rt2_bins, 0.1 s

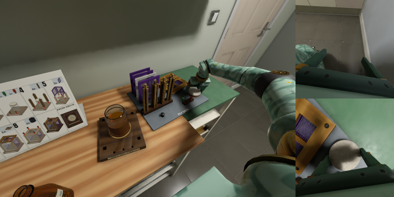R 533 -582 848, 18 -9 -98, -43 -90 0, 90. L -97 336 468, -71 -1 -71, 12 98 -13, 110. Base. Head -27 44. Camera 150 -37 1350, 64 -32 -70, -45 -89 0

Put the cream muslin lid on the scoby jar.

0 127 130 139 128 128 128 69 128 128 128 128 128 128 0 128 128 128 128 128
